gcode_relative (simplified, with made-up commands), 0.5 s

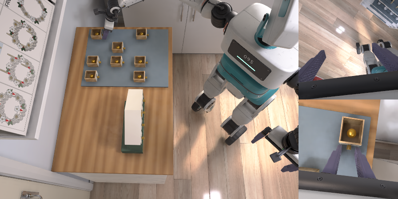R 418 -764 875, 28 -25 -93, -67 -74 0, 36. L 376 315 1184, 0 0 -100, 0 -100 0, 128. Base. Camera 801 175 2126, -23 -31 -92, -76 65 -3

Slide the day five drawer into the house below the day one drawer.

T1 G91 G1 X0.7 Y-0.5 Z-0.3 A0.0 B0.0 C0.0 S0.0
